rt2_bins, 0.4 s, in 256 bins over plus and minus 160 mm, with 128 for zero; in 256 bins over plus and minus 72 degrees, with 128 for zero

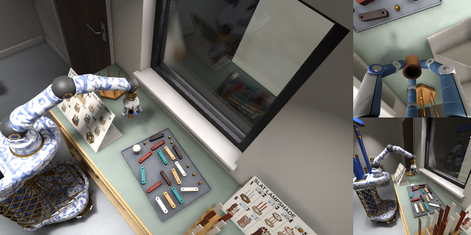R 586 -182 164, 0 0 -100, -56 83 0, 33, tips 0 -25 146, 22 12 145, -21 13 146. Base. Camera 64 -828 1423, 47 30 -83, 71 -69 15

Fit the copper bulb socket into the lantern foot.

0 150 209 147 128 127 150 222 128 128 128 128 129 128 128 127 127 128 128 128
